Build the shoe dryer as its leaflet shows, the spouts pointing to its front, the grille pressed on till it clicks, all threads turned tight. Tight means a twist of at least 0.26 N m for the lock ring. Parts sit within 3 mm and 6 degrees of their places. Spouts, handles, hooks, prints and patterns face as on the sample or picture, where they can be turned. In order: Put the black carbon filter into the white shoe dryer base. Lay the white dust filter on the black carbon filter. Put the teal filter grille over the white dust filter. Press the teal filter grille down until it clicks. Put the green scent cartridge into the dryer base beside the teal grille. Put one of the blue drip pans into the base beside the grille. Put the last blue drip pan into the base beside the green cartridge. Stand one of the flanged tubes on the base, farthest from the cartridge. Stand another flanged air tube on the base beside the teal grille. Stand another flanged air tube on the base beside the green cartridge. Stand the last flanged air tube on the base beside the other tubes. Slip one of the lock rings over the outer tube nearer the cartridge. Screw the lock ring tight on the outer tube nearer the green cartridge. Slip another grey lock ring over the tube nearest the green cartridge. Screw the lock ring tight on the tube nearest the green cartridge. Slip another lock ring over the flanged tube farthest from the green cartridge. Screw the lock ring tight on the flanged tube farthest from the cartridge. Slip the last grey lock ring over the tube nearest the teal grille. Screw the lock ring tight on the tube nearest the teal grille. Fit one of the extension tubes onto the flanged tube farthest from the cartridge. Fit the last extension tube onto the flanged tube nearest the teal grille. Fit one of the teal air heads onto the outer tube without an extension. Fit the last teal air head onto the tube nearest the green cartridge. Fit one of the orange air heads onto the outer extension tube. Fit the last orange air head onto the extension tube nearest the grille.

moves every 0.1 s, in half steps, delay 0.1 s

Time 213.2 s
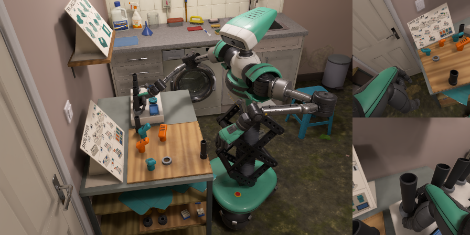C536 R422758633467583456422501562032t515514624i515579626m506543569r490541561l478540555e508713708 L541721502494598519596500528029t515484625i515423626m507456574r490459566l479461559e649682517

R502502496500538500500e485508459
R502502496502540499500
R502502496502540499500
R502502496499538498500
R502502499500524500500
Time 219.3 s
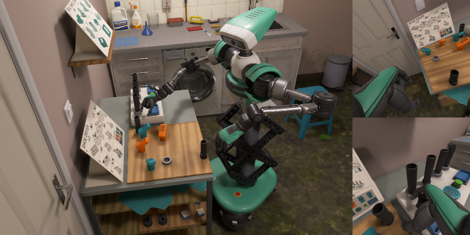C536 R435754622459581458436507576040t515508624i515582625m506543574r490540566l479539559e506717700 L541722502494598519596500528029t515484625i515423626m507456574r490459566l479461559e649682517

R483498572500468500500i500504500
R455498553500468500500
R439500518500468500500e499476518
R441500487500470500500
R466508481500480500500
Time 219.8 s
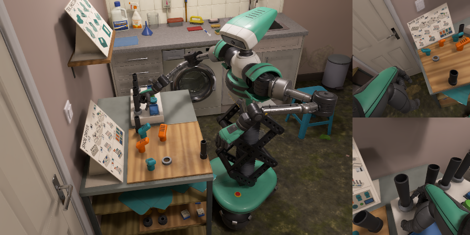C536 R427754633472581448417507556042t515508624i515586625m506543574r490540566l479539559e511712715 L541721502494598519596500529029t515484625i515423626m507456574r490459566l479461559e649682517

R493514490
R515512507500506500500
R525506514500516500500
R534504512500520500500
R538504502500520500500
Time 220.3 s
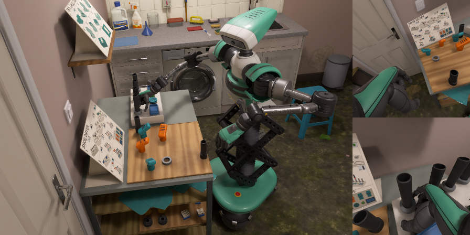C536 R427756633472581448417507556043t515508624i516588625m506543574r490540566l479539559e511712714 L541721502494598519596500528029t515484625i515423626m507456574r490459566l479461559e649682517

R539504489499520498500
R538504477499522498500i498497500
R531504465500520497500i498495500
R521504455500520497500i499493500
R506506448499520498500i500492501e475514439
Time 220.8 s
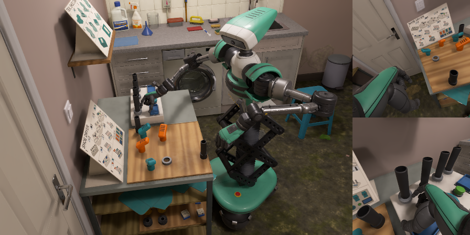C536 R435755630462581454429506570045t515508624i513591625m506543574r490540566l479539559e511716711 L541721502494598519596500528029t515484625i515423626m507456574r490459566l479461559e649682517

R495506446499518498500i502491501
R493498463i502494501
R499488488
R504484532499488498500i501502500
R505492564499474498500i500504500
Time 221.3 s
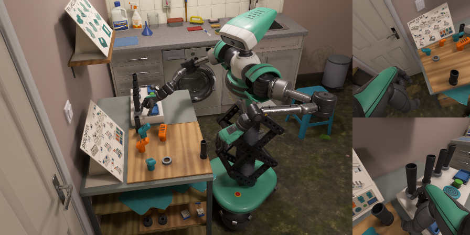C536 R435754622459581458436507576040t515508624i515582626m506543574r490540566l479539559e506718700 L540722502494598519596500528029t515484625i515423626m507456574r490459566l479461559e649682517

R482498573500468500500i500504500
R453498554500466500500
R439500518500468500500
R443500487498470501500e490486493
R466508481498480501500
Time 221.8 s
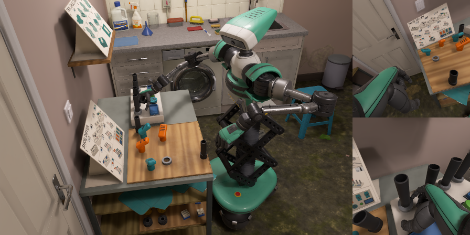C536 R427754633472581448417508556042t515508624i515586626m506543574r490540566l479539559e511713715 L541721502494598519596500529029t515484625i515423626m507456574r490459566l479461559e649682517

R489514488
R502516496
hold
R502504499
hold
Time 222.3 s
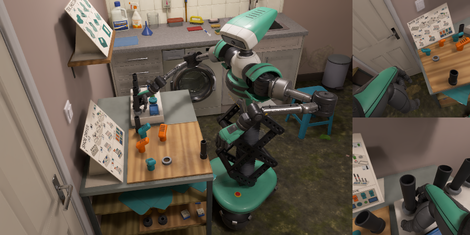C536 R424756631475580446414507550042t515508624i516586626m506543574r490540566l479539559e510712713 L541721502494598519596500528029t515484625i515423626m507456574r490459566l479461559e649682517

R503504500
R513504508502508499500
R525506517502514499500
R535506514500518497500i499499499
R540504503499520498500i498498499
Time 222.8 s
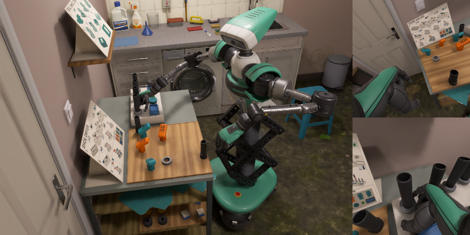C536 R427756633472581448417506555043t515508624i516588626m506543574r490540566l479539559e511713714 L541721502494598519596500528029t515484625i515423626m507456574r490459566l479461559e649682517

R540504490499522498500
R538504477499520498500i498497500
R530504463500520497500i499495500
R521502455500520497500i500494501e479516451
R508502447499520498500e475514439
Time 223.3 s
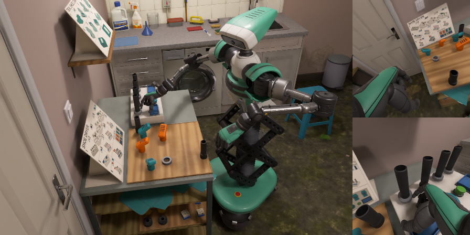C536 R435756630463581454429507570044t515508624i512590624m506543574r490540566l479539559e511716711 L541721502494598519596500528029t515484625i515423626m507456574r490459566l479461559e649682517

R495500446500516500500i503492501
R492492462500510500500i503496501
R497484490500502500500
R505484534498488501500i501503500
R504492566498476501500
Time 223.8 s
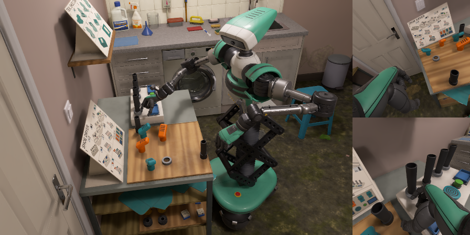C536 R435754624460581457433507574040t515508624i515583626m506543574r490540566l479539559e507717703 L541722502494598519596500529029t515484625i515423626m507456574r490459566l479461559e649682517

R481498571500468500500i500503500
R454500552500466500500
R437498516500466500500e500476517
R441500487500470500500e487484492
R466508481500480500500
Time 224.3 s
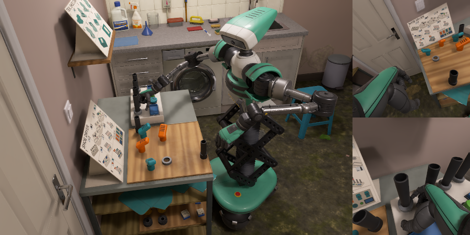C536 R427754634473581448417507555042t515508624i515586626m506543574r490540566l479539559e512712715 L541721502494598519596500529029t515484625i515423626m507456574r490459566l479461559e649682517

R493518490500494500500
R515512507500508500500
R526506515500516500500
R534506512500520500500
R538504502500520500500
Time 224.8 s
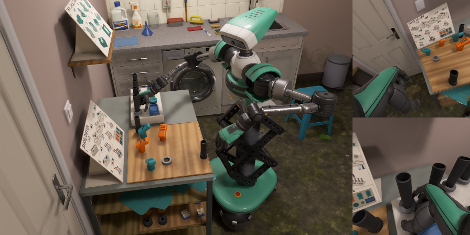C536 R427756634472581448417507556043t515508624i516588626m506543574r490540566l479539559e511713714 L541721502494598519596500528029t515484625i515423626m507456574r490459566l479461559e649682517

R540504488499520498500i498498499
R538504477499520498500i498497499
R531504465500520497500i498495500
R521506455500520497500i499493500
R508506447500520497500i500492501
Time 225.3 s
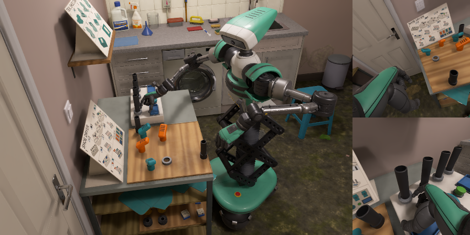C536 R435756630463581454428506569045t515508624i513592624m506543574r490540566l479539559e511716711 L541721502494598519596500528029t515484625i515423626m507456574r490459566l479461559e649682517

R498506447499518498500i502490501e476512438
R494500462i503493501
R497490490
R504486532499488498500i501502500
R504490566499474498500i500504500
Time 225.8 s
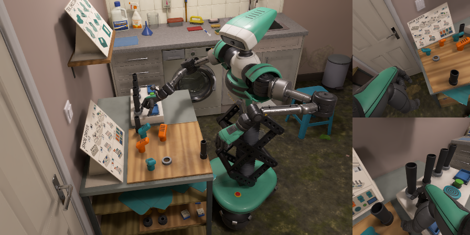C536 R435755622459581458435507576040t515508624i515581625m506543574r490540566l479539559e507718700 L540722502494598519596500528029t515484625i515423626m507456574r490459566l479461559e649682517

R481496571500468500500i500504500
R455500553500468500500
R437500516500468500500
R442500486500468500500
R466508481500480500500e488494487
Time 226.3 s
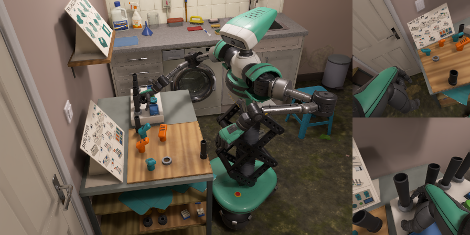C536 R427755634473581448417507555042t515508624i515586625m506543574r490540566l479539559e512713715 L541721502494598519596500529029t515484625i515423626m507456574r490459566l479461559e649682517

R493516490
R513512508498508501500
R526506515498516501500
R534506512500520500500
R538504502502520499500
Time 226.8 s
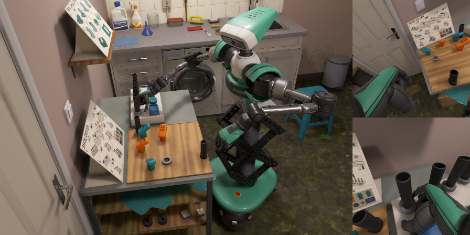C536 R427756634471580448417507556042t515508624i516587625m506543574r490540566l479539559e511713714 L541721502494598519596500528029t515484625i515423626m507456574r490459566l479461559e649682517

R539504489500520497500i498498500
R538504477499520498500
R531504465499520498500
R523504453500520497500i500494500
R508506447500520497500i501492501e476516438
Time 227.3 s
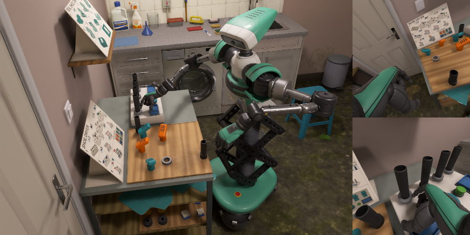C536 R435756630462580454429506570045t515508624i513593625m506543574r490540566l479539559e511716711 L541721502494598519596500528029t515484625i515423626m507456574r490459566l479461559e649682517

R497506445499516498500i502489501e476512438
R492498459499508498500i504489501e484504457
R497490485498500497500
R503486530499488498500i501501500
R504492566498476501500i500505500
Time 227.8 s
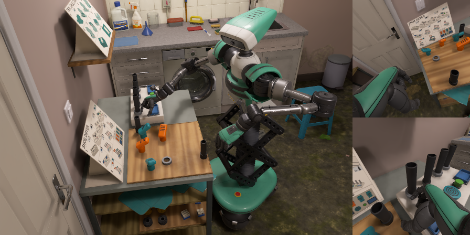C536 R435755622460581457435507576039t515508624i516581625m506543574r490540566l479539559e507719700 L540722502494598519596500529029t515484625i515423626m507456574r490459566l479461559e650682517

R482496573498468501500
R455498553500466500500
R437500516500466500500
R442502486500470500500e488486491
R466508481500480500500
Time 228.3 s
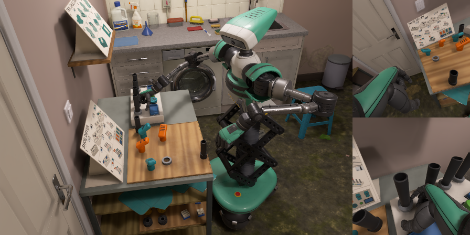C536 R427755634473581448417507555042t515508624i515586625m506543574r490540566l479539559e512714715 L541721502494598519596500529029t515484625i515423626m507456574r490459566l479461559e650682517

R493514490500494500500
R515514507500508500500
R525506514500516500500
R534504512500520500500i499499500
R540504503500520500500i498498500
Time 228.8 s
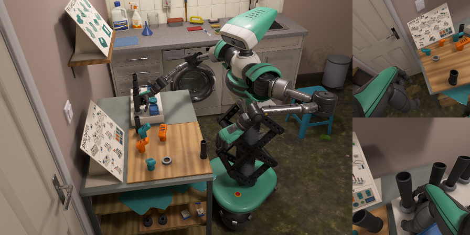C536 R427757633472581448417507556043t515508624i516588625m506543574r490540566l479539559e511713714 L541721502494598519596500528029t515484625i515423626m507456574r490459566l479461559e649682517

R539504489499520498500
R537502480500520497500i498497500
R532494479500516497500i499495500
R521486487
R486486508499492498500
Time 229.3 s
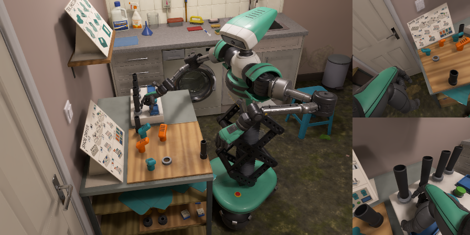C536 R435756631465581453427507568042t515508624i514586625m506543574r490540566l479539559e512716712 L541721502494598519596500528029t515484625i515423626m507456574r490459566l479461559e649682517

R454494529500476500500i501500500
R439498518500468500500i501501500e496476515
R442498493498470501500i501502500
R463498483498480501500
hold
